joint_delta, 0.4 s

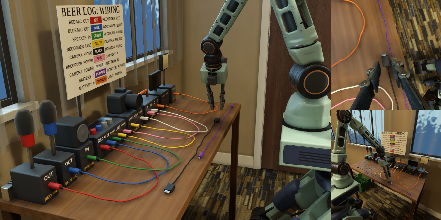R joints -15 17 -39 129 -17 32 82, 364 -224 81, -1 -35 -94, -100 1 0, 27. Torso joints 280. Base. Camera 87 1077 480, 35 -89 -30, -93 -35 -3

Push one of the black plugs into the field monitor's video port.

R546574530504538422477500
